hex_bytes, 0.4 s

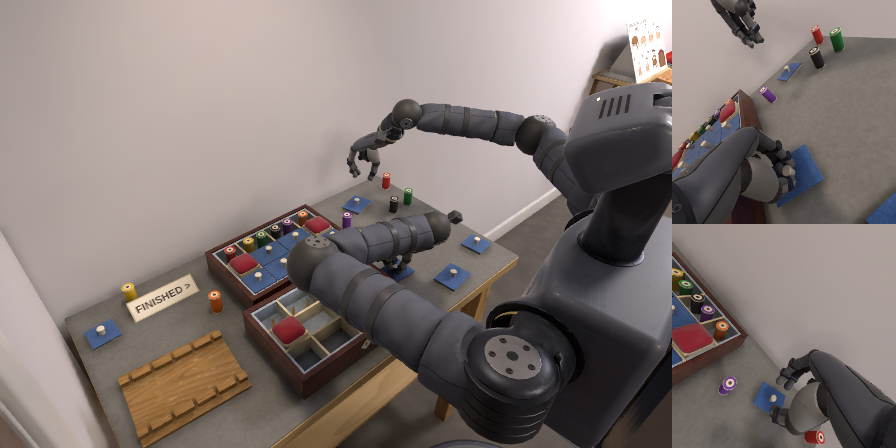R 80 624 1055, 0 100 0, -84 0 54, 28, tips 15 25 124, 24 69 126, 7 69 125, -10 40 66, -22 39 59. L 153 751 812, 0 100 0, 61 0 -79, 7, tips 15 -33 125, 24 -56 126, 7 -55 125, -10 -41 66, -21 -39 60. Base. Camera 776, 0 60 80, 100 0 0

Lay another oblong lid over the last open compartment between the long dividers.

7B684B87B800800800B5A8008008008008008008008008008008008008008008007FA7FF756800800800FFF8097527D97F887C7E87F580B7EC8017FF7D88088017D9800800800
